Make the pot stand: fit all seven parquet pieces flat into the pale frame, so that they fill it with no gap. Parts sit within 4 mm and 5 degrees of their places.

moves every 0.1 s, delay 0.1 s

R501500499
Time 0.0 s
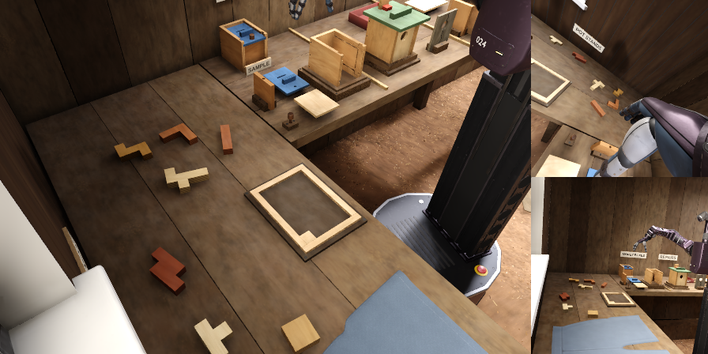C546 R530615512500600500407500464080t513490603i518589604m503590605r489590602l476588586e585578579

hold
Ri501500500r500491501l500498501
Rm501500500r500464495l502480506
R501499499i502500500m502500500r502446473l505455497
Rr502457456l506448473
Rr502480463l503468461
Rl502489470
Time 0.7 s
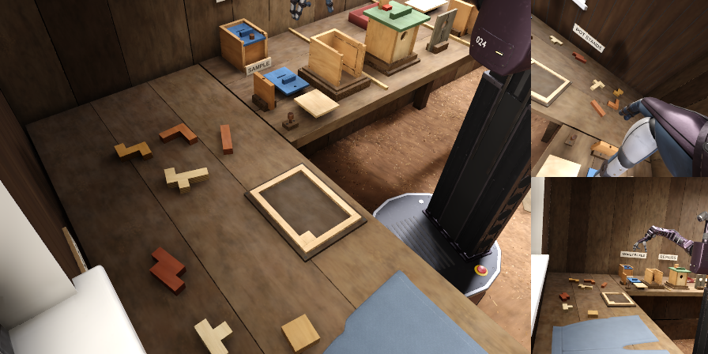C546 R530615512500600500407500464080t513490603i520589604m505590605r491536578l481543583e585578579

Rl500500486
Rr500500495l501500495
Rr500501497l500501497 B503501502
Rr500501497 B509502507
Rr500500499 B519505514
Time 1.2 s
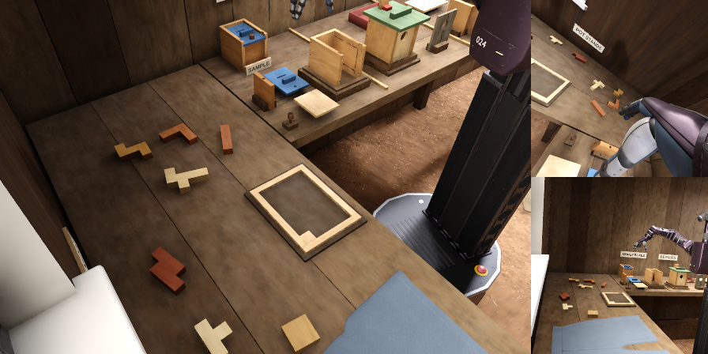C546 R530615512500600500407500464080t513489603i520589604m505590605r491534557l482533551e585578579

B529508522
B539511528
B547514535
B554516540
B559518545
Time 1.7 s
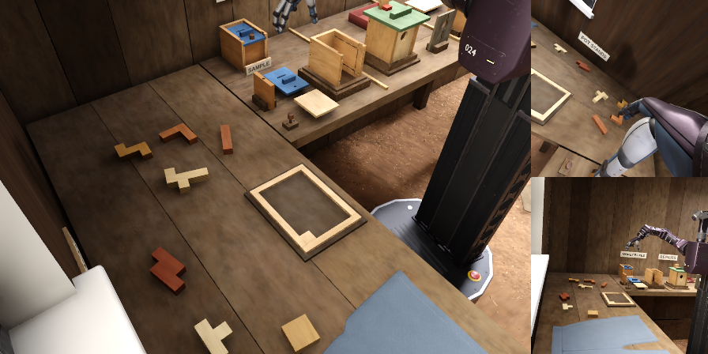C546 R516615491500600500410500456080t513489603i520589604m505590605r492534556l482533550e565578562

B564520548
B567521551
B569522552
B569522553
B569522552
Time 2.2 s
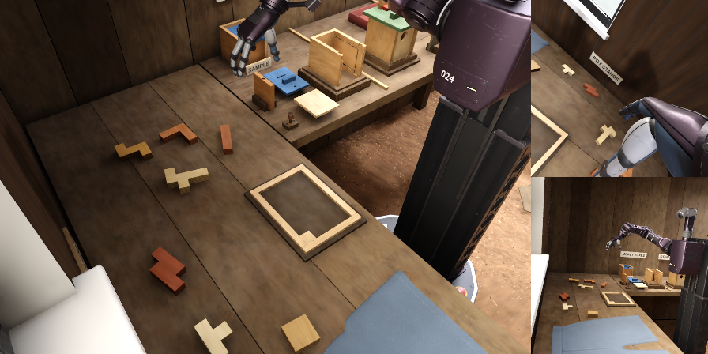C546 R493615442500600500419500442080t513489603i520589604m505590605r492534556l482533550e529578521

B567521551
B563519547
B558517544
B552516539
B544513533
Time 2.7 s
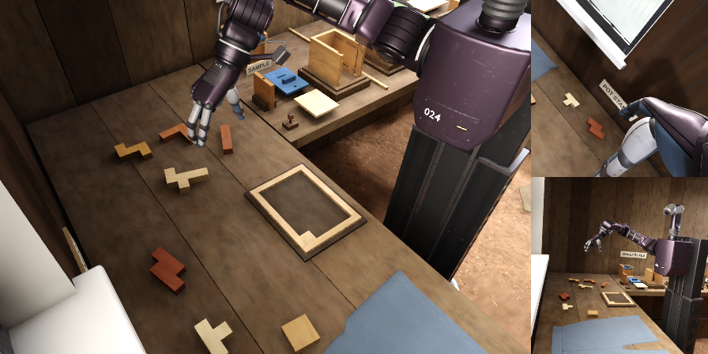C546 R478616390500600500430500428080t513489603i520589604m505590605r492534556l482533550e500578475

B536510526
B526507520
B517505513
hold
hold
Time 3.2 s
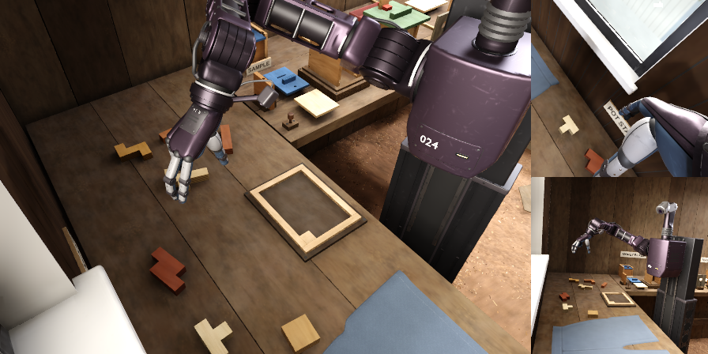C546 R474616364500600500437500423080t513489603i520589604m505590605r492534556l482533550e488578449

hold
hold
hold
hold
hold
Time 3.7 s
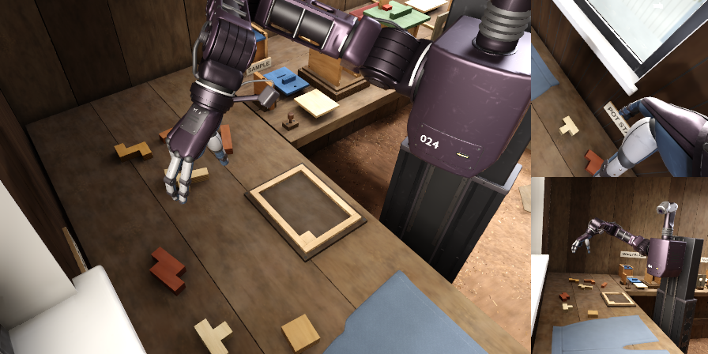C546 R474615363500600500437500422080t513489603i520589604m505590605r492534556l482533550e488578449

hold
R502504499500498500500t500505501i500493501m500494500
R502511495500494500500t500512501i500485501m500488500
R503525489500486500500t500512501m500488500
R504539484500478500500t500512500i500489500m500488500
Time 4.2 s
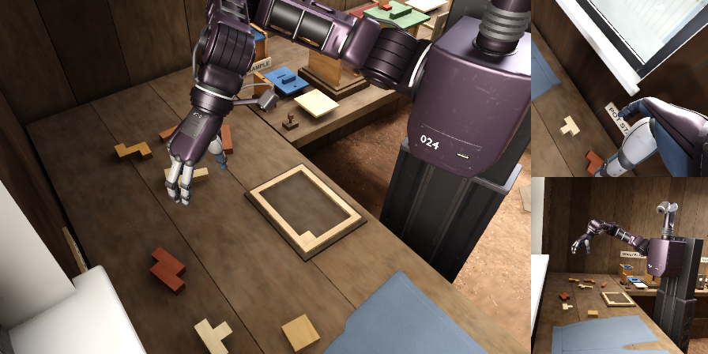C546 R474616363500600500438500421080t513492604i520584605m505586605r492534556l482533550e488579448

R505552480500471500500t500512500i500490500m500488500
R505560477500466500500t500511500i500495500m500489500e491517481
R505563475499464500500t500505500i500495500m500495500e491516475
R505563475499465500500t500501500i500499500m500499500
R505564475499465501500t500508499i500494499m500497499r500500499l500500499
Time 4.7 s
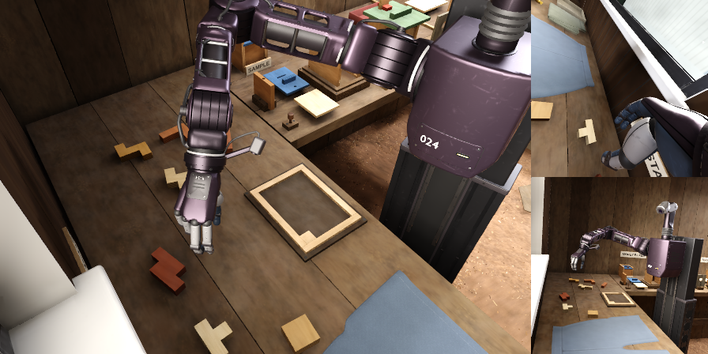C546 R476639354500600501478501402044t513511605i520568605m505567605r492534556l482533550e484586440

R505564475499465501500t500502500i500499500m500499500r501500500l501500500
R506563475499465500500t500507499i500496499m500495499r500500499l501500500
R506559477499467500500t500497500i500502500m500501500r500500501
R506549481499472500500m500501500
R505537486499478501500
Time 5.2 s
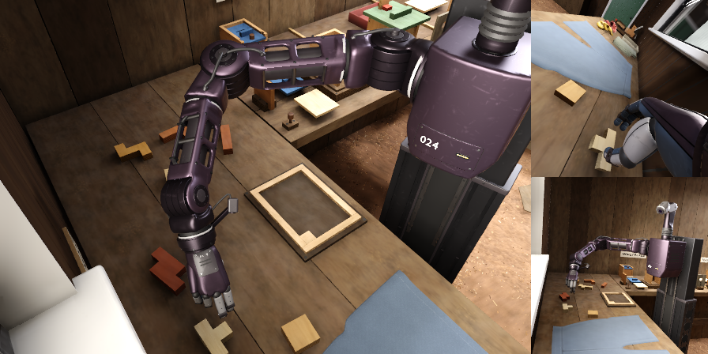C546 R478673340500600501541500409034t513516604i520563605m505564605r492534555l483533550e481605420

R503521492499487501500
R502510496500494501500
R501503499
R501500499500499501500
hold
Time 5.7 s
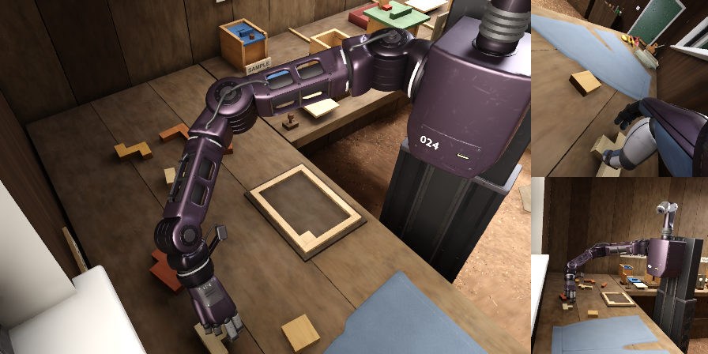C546 R479684336500600500560500420040t513513604i520566605m505566605r492534556l483533550e484615410

hold
hold
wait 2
R502499501
hold
hold
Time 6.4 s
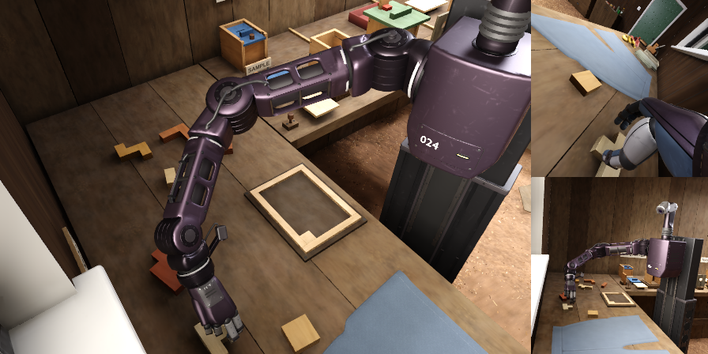C546 R479684336500600500561500420040t513513604i520566605m505566605r492534556l483533550e484615410

hold
R500506500e501501497
R499513500
R499519500
R499520500
R500517500500500500500
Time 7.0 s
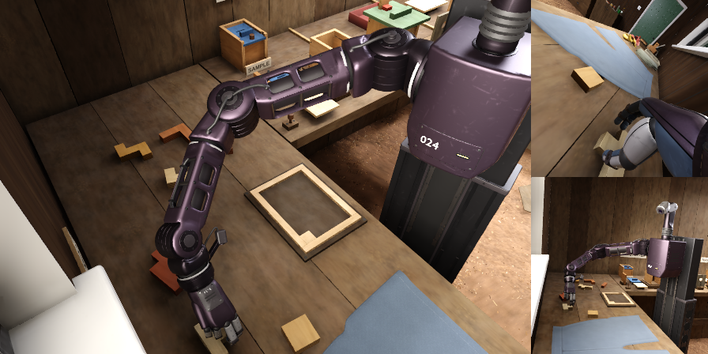C546 R478689336500600500560500420040t513513604i520566605m505566605r492534556l483533550e485617409

R501513500
R501507500
hold
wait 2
Rt500505500i500495500m500495500
hold
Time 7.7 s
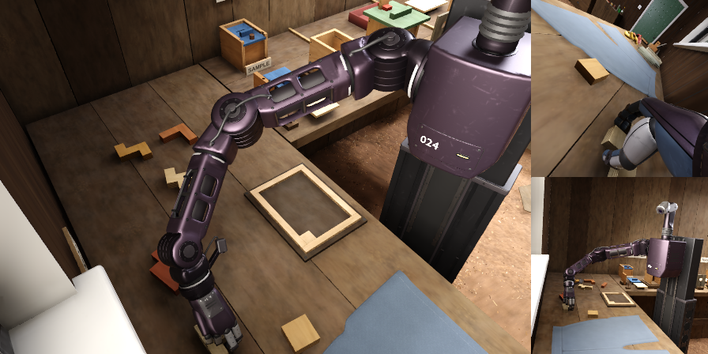C546 R478694336500600500560500420040t513513604i520566605m505566605r492534556l483533550e486621407

Rt500505500
Rt500504500i500496500m500496500
Rt500503500i500496500m500496500
Rt500503500i500496500m500496500
Rt500504500i500496500m500496500
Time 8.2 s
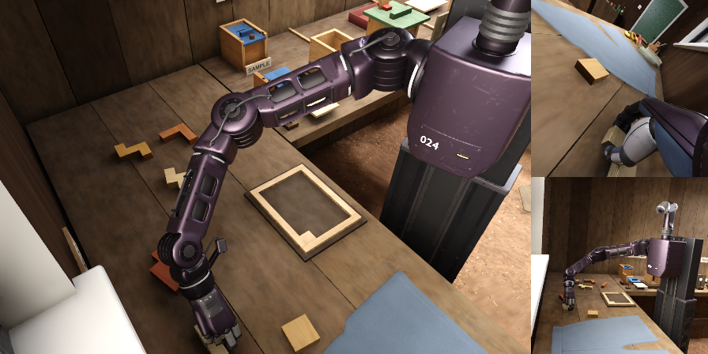C546 R478694336500600500560500420027t513519604i520559605m505559605r492534556l483533550e486621407

Rt500499500i500496500m500496500
Rt500502500i500499500m500499500r500500499
Rt501509498i500498499m500498499r500500498l500500499
Rt501516496i499496499m500496498r500500497l500500498
Rt501516496i499494499m500494498
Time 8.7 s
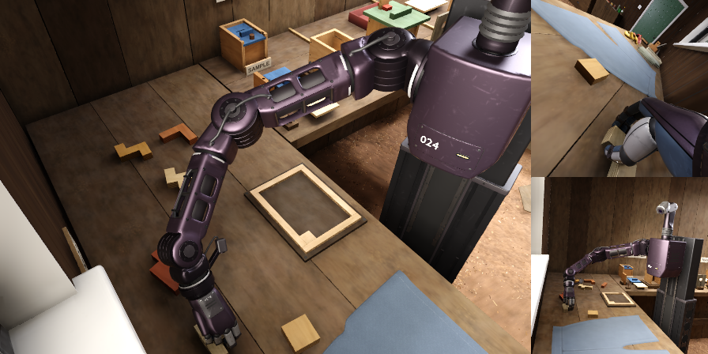C546 R478694336500600500560500420024t513520604i520557605m505557605r492534555l482533549e486621407

R502497500i499492498m500492497r500500497l500500498
R502494500l500500498
R501489500r500500498
R501484501r500500498l501500498
R502481501500502500500
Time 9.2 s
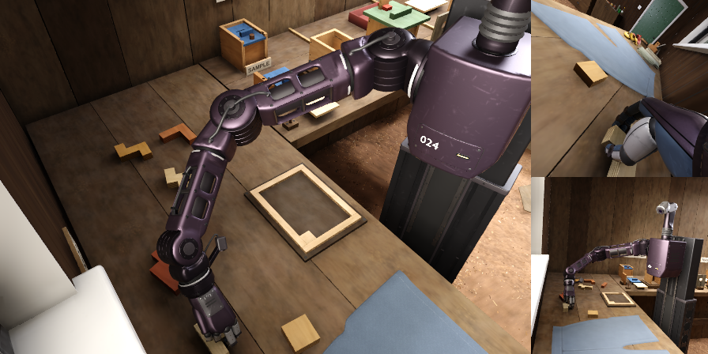C546 R478692336500600500560500420022t513521604i520556605m506556605r492533551l482533546e486620407

R506479502500506500500r500500498l500501498e493482510
R513479503500514500500
R523480506500524501500
R529483508500529500500r500501499l500501499
R526489507500526499500
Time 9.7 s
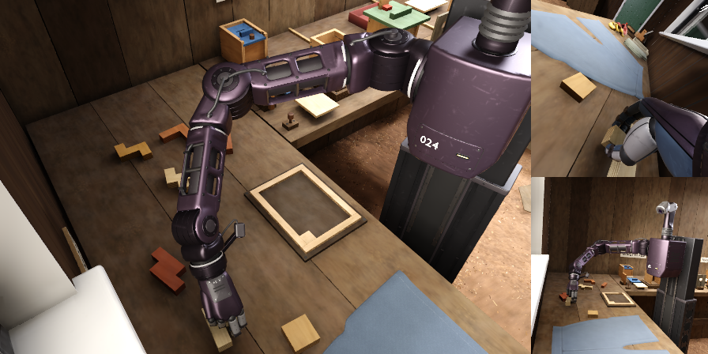C546 R484682338499600500541501409022t513521604i520556605m506556605r492533549l482534544e482610415

R521494505500521499500e500471499
R517498503500516499500r499501499l500500499e500483498
R512500503500511499500
R507501502500506499500
R504503501500503500500
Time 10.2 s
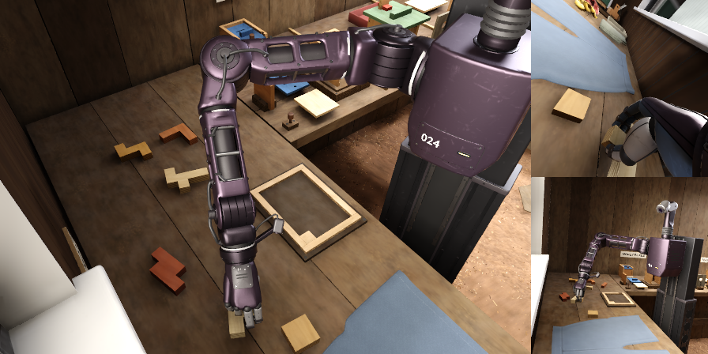C546 R492680340500600500513500401022t513521604i520556605m506556605r491535548l482535543e482598416

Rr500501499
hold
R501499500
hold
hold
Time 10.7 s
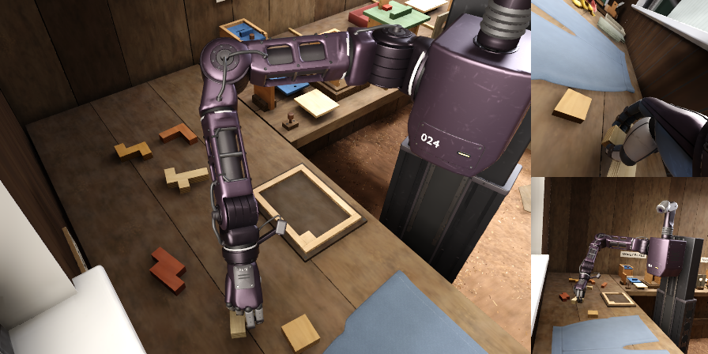C546 R492681340500600500511500401022t513521604i520556605m506556605r491536547l482535543e481599417

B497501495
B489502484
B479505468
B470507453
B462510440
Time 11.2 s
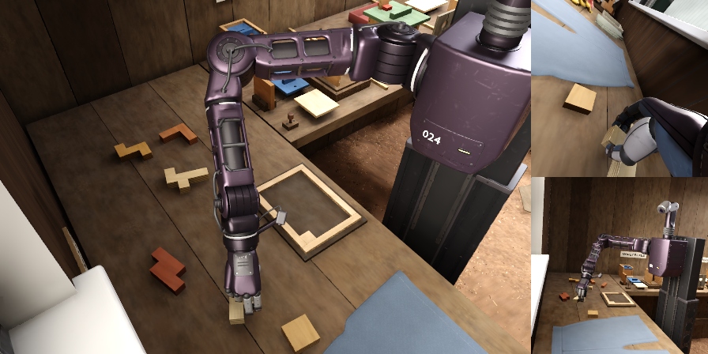C546 R492681349500600500505500400022t513521604i520556605m506556605r491536547l482535543e485599425

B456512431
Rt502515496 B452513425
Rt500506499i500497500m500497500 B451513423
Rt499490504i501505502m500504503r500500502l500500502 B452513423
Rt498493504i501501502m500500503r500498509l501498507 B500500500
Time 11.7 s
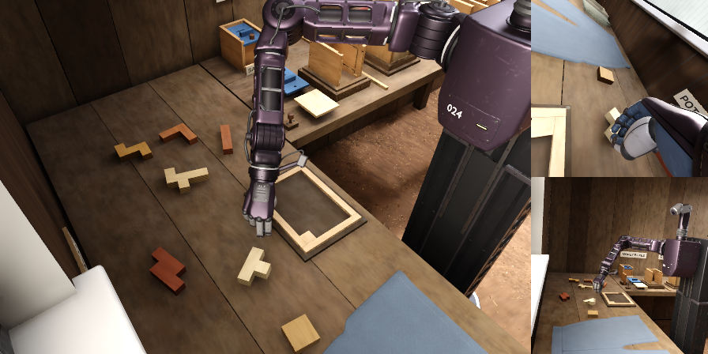C546 R500681392500600500480500402000t514536601i519549604m505548603r491536547l482535543e510599464

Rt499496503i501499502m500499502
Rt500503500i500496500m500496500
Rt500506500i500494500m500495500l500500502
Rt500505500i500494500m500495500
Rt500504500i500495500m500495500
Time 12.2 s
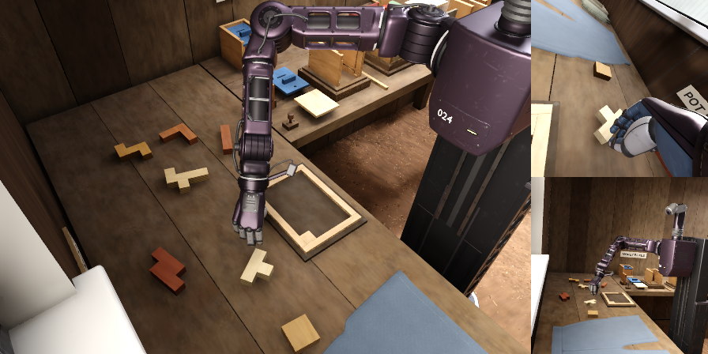C546 R494683385502600501483501401001t513532604i520547606m505546605r491534556l482533550e509599462

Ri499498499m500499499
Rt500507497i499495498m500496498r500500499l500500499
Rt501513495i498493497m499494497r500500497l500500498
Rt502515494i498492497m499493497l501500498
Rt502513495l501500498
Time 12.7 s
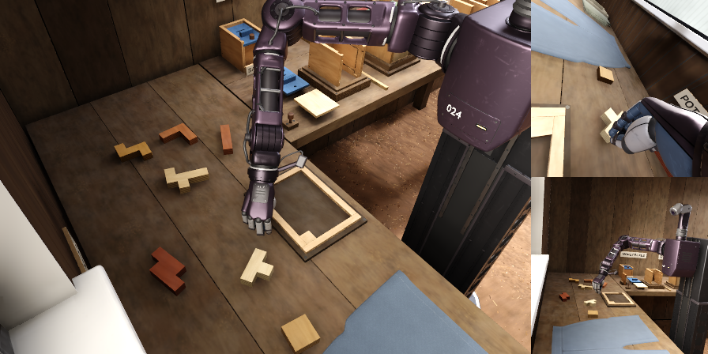C546 R498681387500600500483500402000t513537604i520542605m505542604r491534554l482533549e510599464

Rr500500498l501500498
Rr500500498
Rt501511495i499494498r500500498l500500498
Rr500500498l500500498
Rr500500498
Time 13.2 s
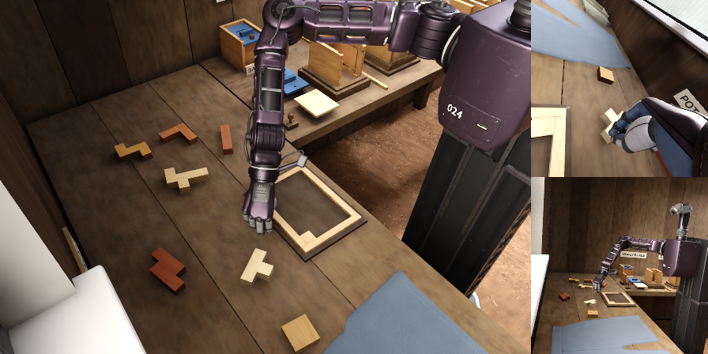C546 R498681388500600500483500402000t513538603i520542605m505542604r492534551l482533546e510599464

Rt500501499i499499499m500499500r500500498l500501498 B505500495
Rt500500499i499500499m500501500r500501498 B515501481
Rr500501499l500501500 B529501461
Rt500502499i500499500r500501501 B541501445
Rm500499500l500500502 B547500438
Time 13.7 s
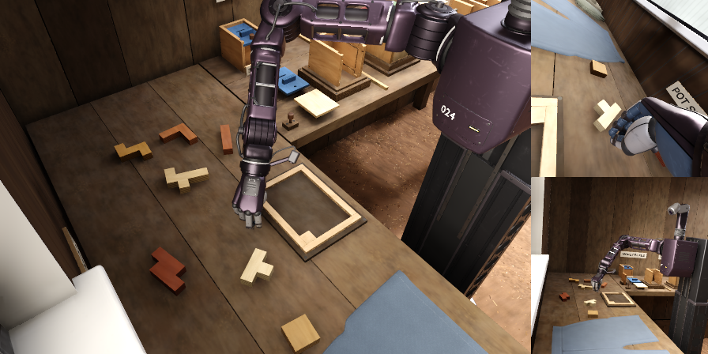C546 R490680393500600500475500403000t512536603i520543605m505543605r492534549l482534544e507599467

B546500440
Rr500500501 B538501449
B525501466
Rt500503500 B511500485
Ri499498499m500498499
